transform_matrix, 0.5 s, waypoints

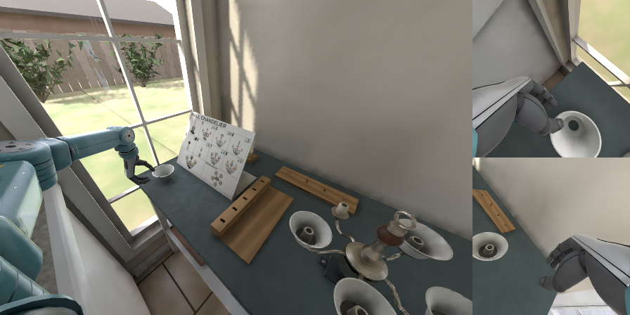R 539 -403 310, 0 0 -100, 100 0 0, 30, tips 15 24 125, 21 69 125, 4 69 125. L 480 655 64, 62 -15 -77, 75 -18 63, 30, tips 15 -24 124, 22 -69 126, 5 -70 125. Base. Head 28 34. Camera 181 42 536, 73 39 -57, 47 -88 0
right matrix: 0.003 1.000 0.001 0.539 1.000 -0.003 0.001 -0.403 0.001 0.001 -1.000 0.310; gripper: 0.030; thumb: 0.015 0.024 0.125; index: 0.021 0.069 0.125; middle: 0.004 0.069 0.125
left matrix: 0.232 0.752 0.617 0.480 0.973 -0.181 -0.145 0.655 0.002 0.633 -0.774 0.064; gripper: 0.030; thumb: 0.015 -0.024 0.124; index: 0.022 -0.069 0.126; middle: 0.005 -0.070 0.125
base: 0.000 0.000 0.000
head: 0.492 0.601

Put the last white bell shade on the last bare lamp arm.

right matrix: 0.001 1.000 -0.002 0.539 1.000 -0.001 -0.001 -0.403 -0.001 -0.002 -1.000 0.309; index: 0.022 0.069 0.125
left matrix: 0.239 0.755 0.611 0.493 0.971 -0.189 -0.145 0.649 0.006 0.628 -0.778 0.051; gripper: 0.019; thumb: 0.015 -0.030 0.124; index: 0.022 -0.060 0.125; middle: 0.004 -0.063 0.125
